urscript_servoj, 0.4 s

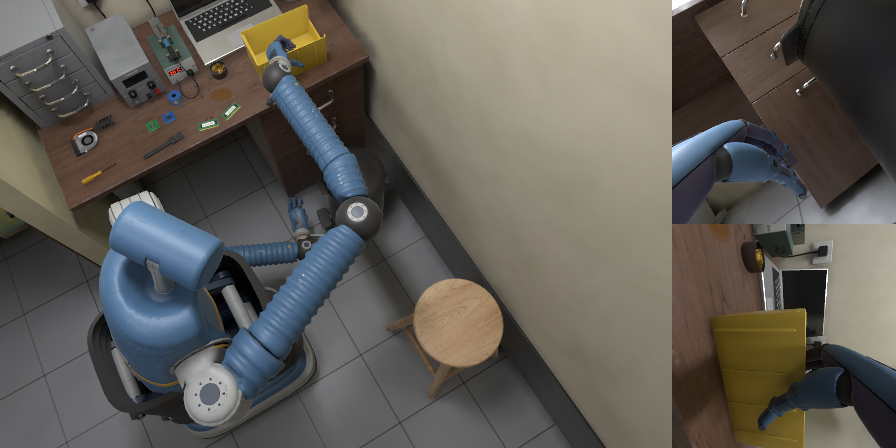R joints 110 -18 -90 74 49 -40 3, 688 579 835, 65 24 -72, -16 97 18, 42, tips 14 14 144, 22 73 141, 6 69 142, -10 70 137. L joints 6 12 -20 91 -70 -93 114, 521 387 207, 28 61 -74, -6 -76 -65, 25, tips 15 -22 144, 23 -61 142, 6 -61 142, -11 -62 138. Torso joints 132. Camera 339 -466 2155, 13 34 -93, 87 -49 -6
servoj([1.9210, -0.3135, -1.5635, 1.2897, 0.8490, -0.7014, 0.0444]) # right
rq_move(162) # right
set_thumb([0.014, 0.014, 0.144]) # right
set_index([0.022, 0.073, 0.141]) # right
set_middle([0.006, 0.069, 0.142]) # right
set_ring([-0.010, 0.070, 0.137]) # right
servoj([0.1080, 0.2068, -0.3535, 1.5939, -1.2265, -1.6186, 1.9909]) # left
rq_move(201) # left
set_thumb([0.015, -0.022, 0.144]) # left
set_index([0.023, -0.061, 0.142]) # left
set_middle([0.006, -0.061, 0.142]) # left
set_ring([-0.011, -0.062, 0.138]) # left
set_torso([0.132])

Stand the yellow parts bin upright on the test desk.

servoj([1.9944, -0.2826, -1.5121, 1.3489, 0.9159, -0.7556, 0.0344]) # right
rq_move(141) # right
set_thumb([0.014, 0.007, 0.143]) # right
set_index([0.023, 0.076, 0.142]) # right
set_middle([0.006, 0.076, 0.142]) # right
set_ring([-0.010, 0.077, 0.137]) # right
servoj([0.1077, 0.2066, -0.3537, 1.5923, -1.2266, -1.6185, 1.9916]) # left
set_index([0.023, -0.062, 0.142]) # left
set_middle([0.005, -0.062, 0.142]) # left
